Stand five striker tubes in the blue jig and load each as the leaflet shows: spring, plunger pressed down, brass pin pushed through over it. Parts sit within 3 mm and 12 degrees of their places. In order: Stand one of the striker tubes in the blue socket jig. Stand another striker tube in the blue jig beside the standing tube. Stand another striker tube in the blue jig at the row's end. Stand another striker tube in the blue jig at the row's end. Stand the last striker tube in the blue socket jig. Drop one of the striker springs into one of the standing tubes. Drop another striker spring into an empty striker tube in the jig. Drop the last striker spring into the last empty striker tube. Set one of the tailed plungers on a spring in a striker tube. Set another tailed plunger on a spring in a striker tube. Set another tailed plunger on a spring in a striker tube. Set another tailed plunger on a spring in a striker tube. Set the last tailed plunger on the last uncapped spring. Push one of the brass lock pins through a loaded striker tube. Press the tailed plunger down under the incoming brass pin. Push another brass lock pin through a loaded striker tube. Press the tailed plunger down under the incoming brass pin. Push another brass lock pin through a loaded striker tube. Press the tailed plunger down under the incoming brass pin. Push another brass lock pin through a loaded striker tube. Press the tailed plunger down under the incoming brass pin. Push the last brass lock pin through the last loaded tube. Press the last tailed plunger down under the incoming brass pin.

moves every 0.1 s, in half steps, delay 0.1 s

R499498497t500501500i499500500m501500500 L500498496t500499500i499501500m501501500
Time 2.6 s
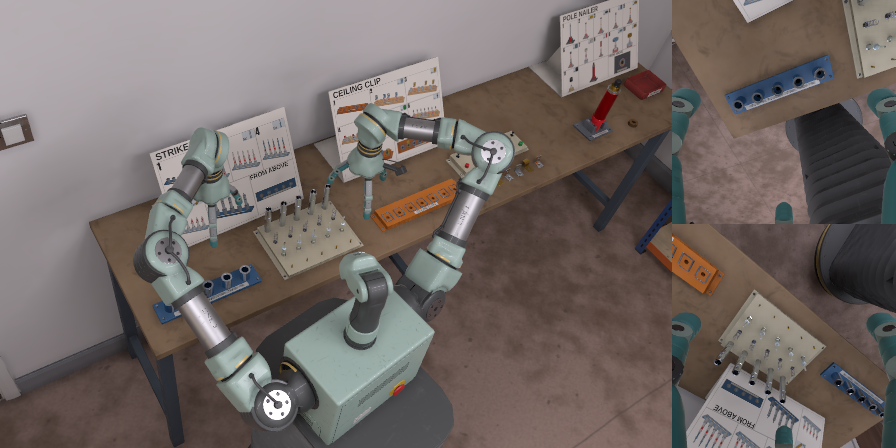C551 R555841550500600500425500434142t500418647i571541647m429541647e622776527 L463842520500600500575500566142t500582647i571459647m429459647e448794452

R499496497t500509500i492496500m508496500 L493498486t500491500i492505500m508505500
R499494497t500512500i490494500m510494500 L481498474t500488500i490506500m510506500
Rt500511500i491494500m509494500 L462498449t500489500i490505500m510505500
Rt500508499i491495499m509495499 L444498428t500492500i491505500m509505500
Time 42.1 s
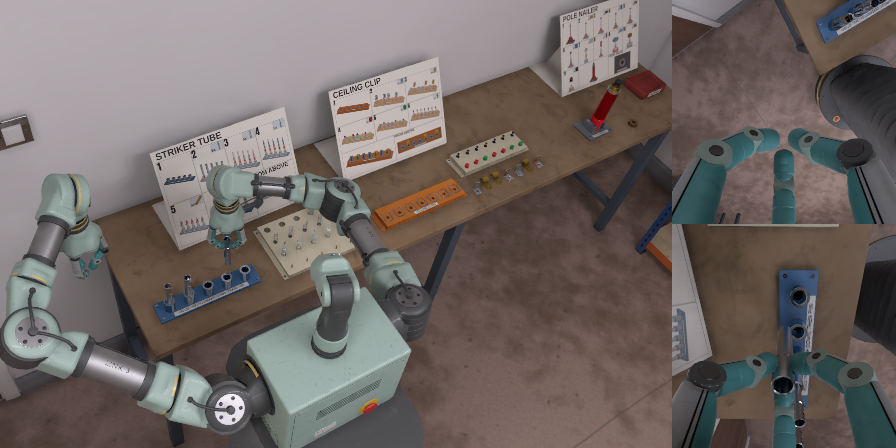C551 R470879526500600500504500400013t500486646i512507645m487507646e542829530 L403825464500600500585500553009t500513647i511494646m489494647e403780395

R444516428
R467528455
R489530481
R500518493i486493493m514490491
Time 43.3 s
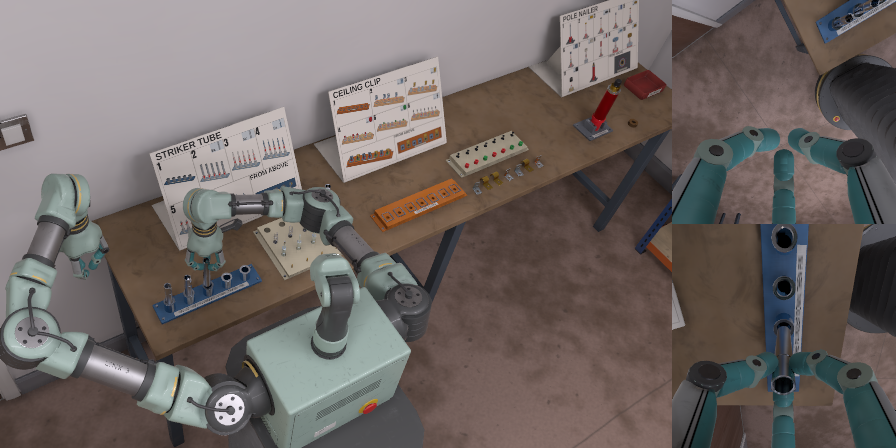C551 R460885514500600500505500400013t500486646i512507646m487507646e530833523 L403825464500600500585500553009t500513647i511494646m489494647e403780395

R503510499502498501500
R503516499
R504522500
R506530499
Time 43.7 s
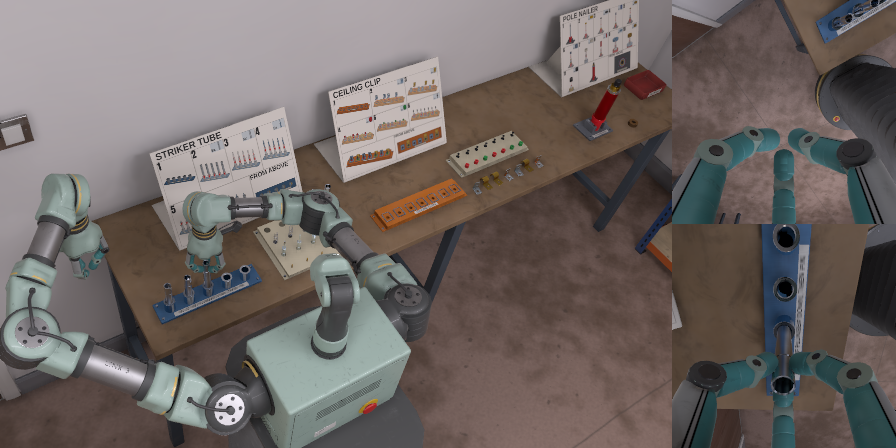C551 R460888514500600501506501400013t500486646i512507646m487507646e529834523 L404825464500600500585500553009t500513647i511494646m489494647e403780395

R504534500
R503530499
R501522498
R502512497
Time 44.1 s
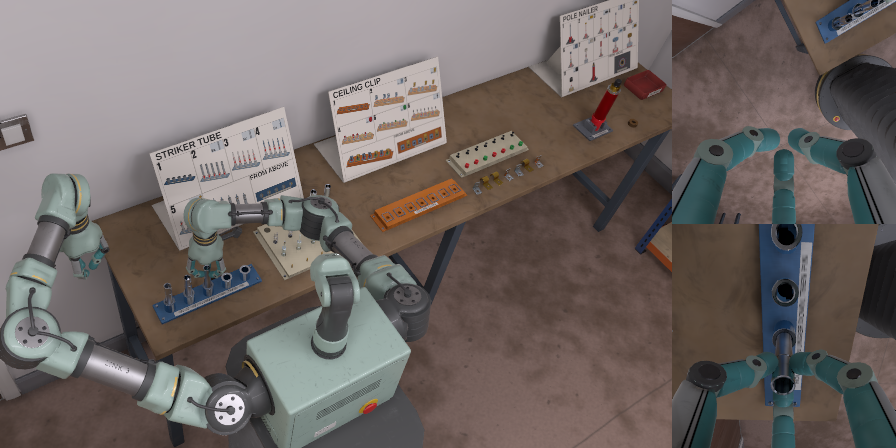C551 R460894514500600501506501400013t500486646i512507646m487507646e530839522 L404825464500600500585500553009t500513647i511494646m489494647e403780395

hold
Ri487492492m515492491
hold
hold
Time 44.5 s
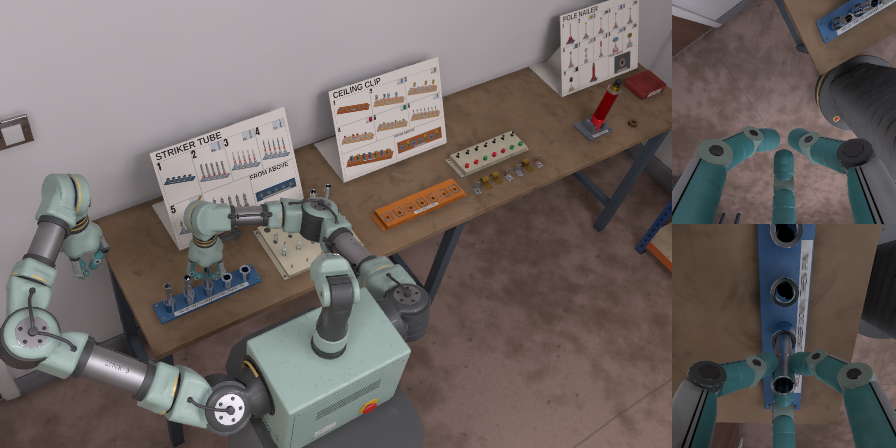C551 R460895514500600501506501400013t500486646i512507646m487507646e530840522 L404825464500600500585500553009t500513647i511494646m489494647e403780395

hold
hold
R504498500
hold
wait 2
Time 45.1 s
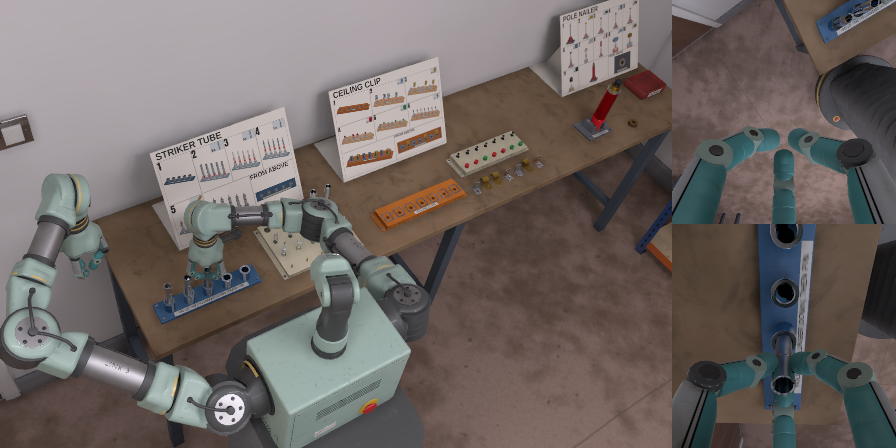C551 R460895514500600501506501400013t500486646i512507646m487507646e530840522 L404825464500600500585500553009t500513647i511494646m489494647e403780395

Rt500509495i490494494m511493494
Rt500503498i496498498m504498498
Rt500499500i501500500m499500500
Rt500498500i502501500m498501500
Rt500497500i503502500m497502500
Rt500496500i503502500m497502500
hold
Ri503502500m498501500
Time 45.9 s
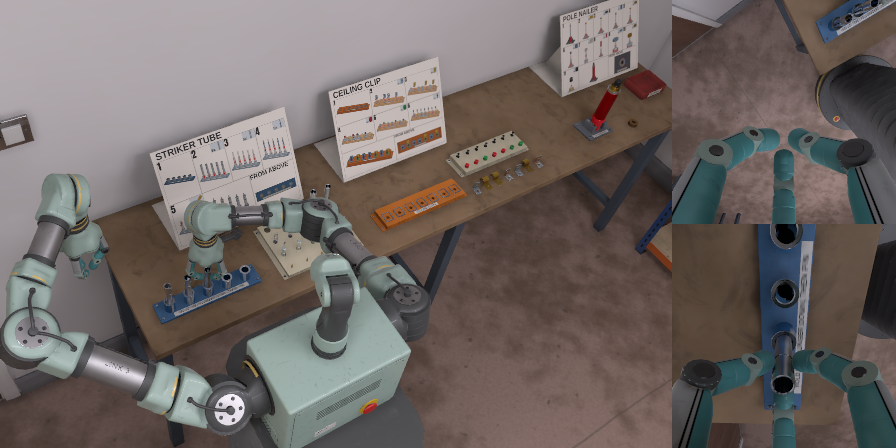C551 R460895514500600501506501400020t500481646i515509646m484509646e530840522 L404825464500600500585500553009t500513647i511494646m489494647e403780395

R503494499i502501500m498501500
R503478499
R503458499
R505430503
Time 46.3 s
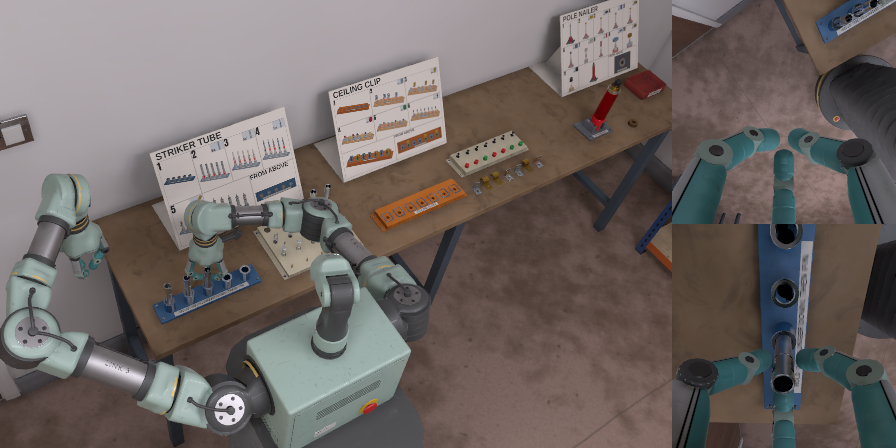C551 R460894514500600501506501400025t500480646i518510646m482510646e530840522 L404825464500600500585500553009t500513647i511494646m489494647e403780395

R512412508
R531416532t500499500i501501500e522450521
R557436559
R577464583
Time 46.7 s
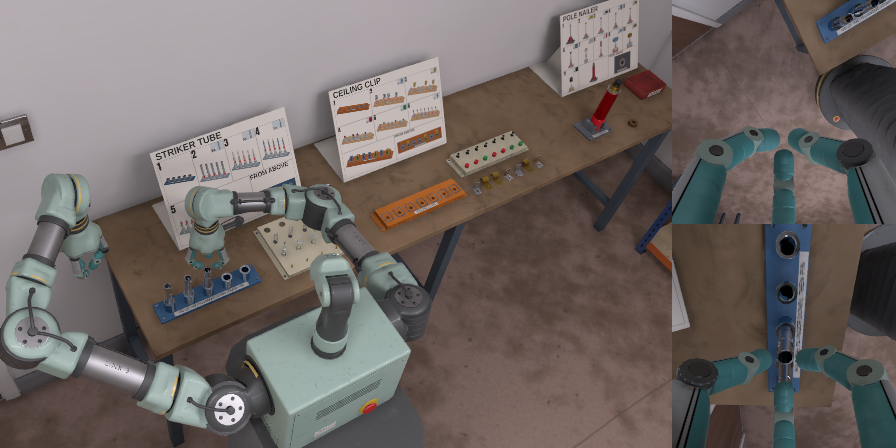C551 R462881516500600501506501400026t500479646i518510646m482510646e531830525 L403825464500600500585500553009t500513647i511494646m489494647e403780395

R586482592t500499501
R588494595
R589498594500502500500
R589500594
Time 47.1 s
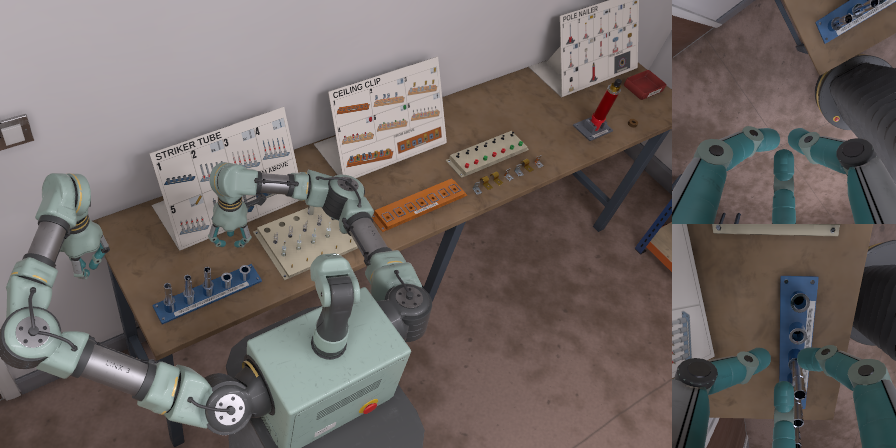C551 R476877531500600501506501400027t500478647i519511646m482510646e546828531 L404825465500600500585500553009t500513647i511494646m489494647e403780395

R589500594
R590500596e566518512
R590498596
R590498596
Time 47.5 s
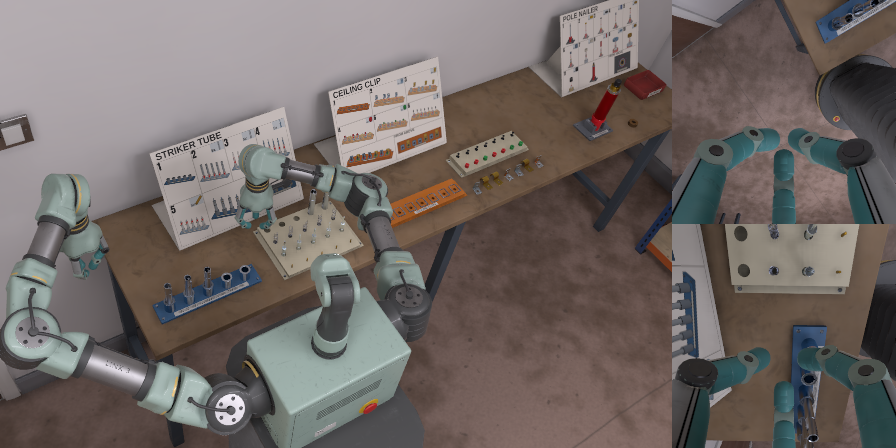C551 R491877549500600501505501400027t500478647i519511646m482510646e560830535 L404825464500600500585500553009t500513647i511494646m489494647e403780395

R591500595500502500500
R591500595
R589498594
R589498594500500500500
